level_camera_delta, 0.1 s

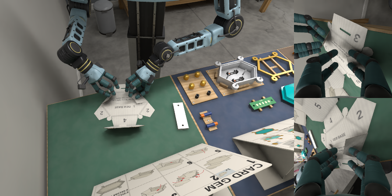R -143 606 455, 62 75 -22, -71 66 25, 25, tips 19 -20 131, 19 21 131, -19 20 131, -19 -20 131. L -54 623 455, -58 68 -44, 67 71 22, 24, tips 19 20 131, 19 -20 131, -19 -20 131, -19 20 131. Base. Camera 654, 1 82 57, 100 -2 0

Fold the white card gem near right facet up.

R511509493496500495498t500500499i500498499m500500500r500500500 L500506500501500500509t501509501i500500500m500500500r500511502 B500500500
